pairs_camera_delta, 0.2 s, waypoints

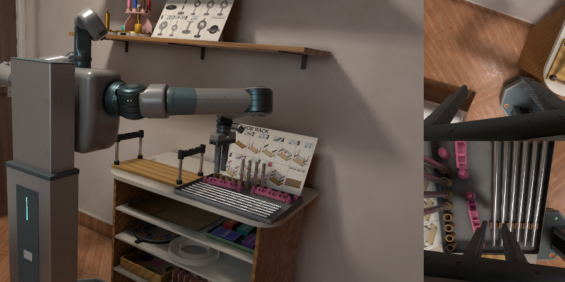R 36 125 1712, -9 97 22, -64 11 -76, 33. L -730 -166 2012, -9 97 22, 99 11 -11, 128. Base. Camera 602, 8 -97 -22

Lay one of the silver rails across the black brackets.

R: position x=+9 y=+12 z=-3 rotation rx=+0.6 ry=-6.9 rz=-1.5 | L: position x=+0 y=+0 z=+0 | base forward=+0 left=+0 turn_left=+0.0
